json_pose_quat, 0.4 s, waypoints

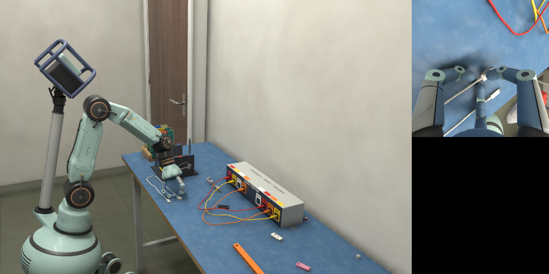R 361 -221 806, -2 -51 -86, -89 -39 25, 22, tips 0 -18 132, 17 10 133, -16 11 132. Base. Camera -594 -1482 1669, 62 71 -34, 75 -66 2
{"arm": {"position": [0.361, -0.221, 0.806], "rotation": [0.233, 0.824, -0.501, 0.129], "gripper": 0.022, "thumb": [0.000, -0.018, 0.132], "index": [0.017, 0.010, 0.133], "middle": [-0.016, 0.011, 0.132]}, "base": [0.000, 0.000, 0.000]}

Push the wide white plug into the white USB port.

{"arm": {"position": [0.360, -0.222, 0.801], "rotation": [0.238, 0.824, -0.498, 0.125], "gripper": 0.012, "thumb": [0.000, -0.013, 0.133], "index": [0.011, 0.006, 0.133], "middle": [-0.011, 0.007, 0.133]}}
